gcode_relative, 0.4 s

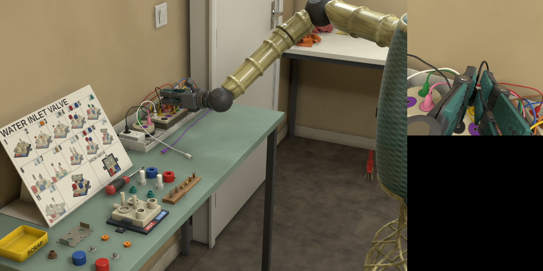R 990 -223 136, 99 -10 -13, -9 -99 4, 10. Base. Camera -23 1583 906, 39 -82 -41, -90 -43 0

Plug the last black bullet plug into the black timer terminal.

G91 G1 X1.1 Y1.2 Z-31.9 A1.5 B-5.5 C1.5 S0.0
